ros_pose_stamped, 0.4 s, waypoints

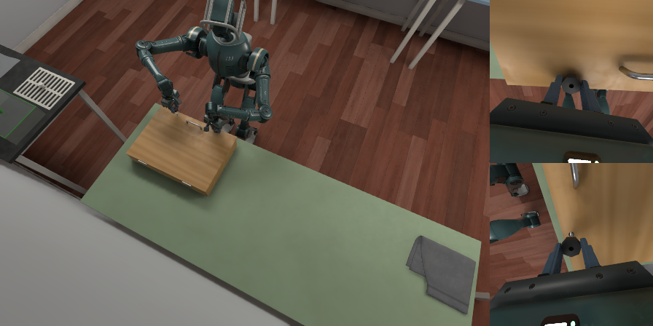R 467 -150 954, 0 0 -100, 100 0 0, 34. L 470 132 915, -1 0 -100, -18 -98 0, 34. Base. Camera 1111 656 2235, -36 -19 -91, -44 90 -1
right_pose: {position: {x: 0.4670, y: -0.1496, z: 0.9538}, orientation: {x: 0.707, y: 0.707, z: 0.003, w: 0.000}}
right_gripper: {position: 0.0340}
left_pose: {position: {x: 0.4697, y: 0.1324, z: 0.9149}, orientation: {x: -0.996, y: 0.091, z: 0.007, w: 0.001}}
left_gripper: {position: 0.0344}
base: {forward: 0.0000, left: 0.0000, turn_left: 0.000}

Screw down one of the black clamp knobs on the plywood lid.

right_pose: {position: {x: 0.4670, y: -0.1496, z: 0.9539}, orientation: {x: 0.707, y: 0.707, z: 0.003, w: 0.000}}
right_gripper: {position: 0.0282}
left_pose: {position: {x: 0.4697, y: 0.1324, z: 0.9149}, orientation: {x: -0.974, y: 0.228, z: 0.007, w: 0.001}}
left_gripper: {position: 0.0314}
